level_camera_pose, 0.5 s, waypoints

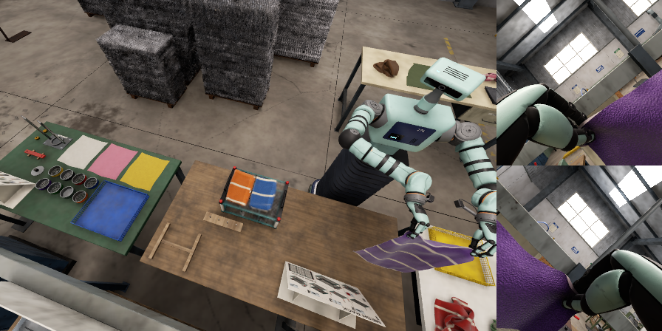R 611 738 174, -19 76 -62, -22 -64 -73, 0, tips 14 31 106, 16 43 106, 3 42 106. L 806 739 115, -32 76 -57, 22 64 73, 0, tips 14 -32 105, 18 -44 106, 2 -39 105. Base. Camera 2125, 2 85 53, 100 -2 0
R653685293481576438478436427000t500500500i500500500m500500500 L702685279468576443522564573000t500500500i500500500m500500500 B500500500

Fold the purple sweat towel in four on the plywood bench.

R651685294481576438478436427000t501525489i500484493m501493496 L700685279468576443522564573000t502477490i497518491m502507496 B500499500
